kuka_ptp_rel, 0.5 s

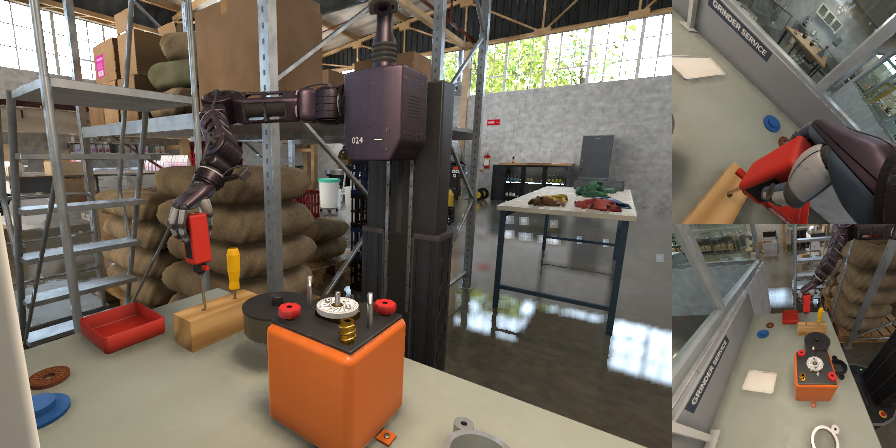R joints 91 55 -120 115 36 -53 86, 493 -198 242, 0 0 -100, 100 0 0, 36, tips 13 11 105, 16 60 106, 3 60 105, -11 58 103, -23 54 92. Torso joints 782. Base. Camera 909 504 409, -78 -60 -18, -61 79 0

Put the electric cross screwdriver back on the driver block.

PTP_REL {A1 -0.56, A2 -0.63, A3 0.37, A4 0.10, A5 -0.32, A6 -0.52, A7 0.68}
GRIP(20.9)
SET_thumb({thumb_x -1.1, thumb_y -1.1, thumb_z 0.0})
SET_index({index_x -0.1, index_y 1.0, index_z -0.1})
